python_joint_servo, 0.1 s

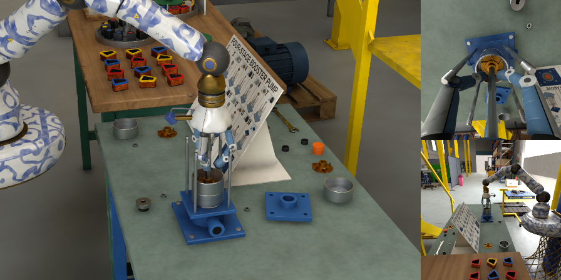R joints 36 43 8 79 -7 59 -77, 531 -284 165, -1 -1 -100, 63 78 -1, 22, tips 0 -17 145, 18 10 146, -17 11 146. Torso joints 570. Base. Camera 133 -1607 958, 25 85 -47, 96 -28 2
arm.servo_j([0.630, 0.749, 0.145, 1.370, -0.125, 1.035, -1.349])
arm.gripper.move(0.022)
arm.move_thumb(0.000, -0.017, 0.145)
arm.move_index(0.018, 0.010, 0.146)
arm.move_middle(-0.017, 0.011, 0.146)
torso.move(0.570)
base.move(0.000, 0.000, 0.000)

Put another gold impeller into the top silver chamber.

arm.servo_j([0.640, 0.734, 0.147, 1.383, -0.117, 1.031, -1.351])
arm.gripper.move(0.024)
arm.move_thumb(0.000, -0.021, 0.147)
arm.move_index(0.017, 0.010, 0.146)
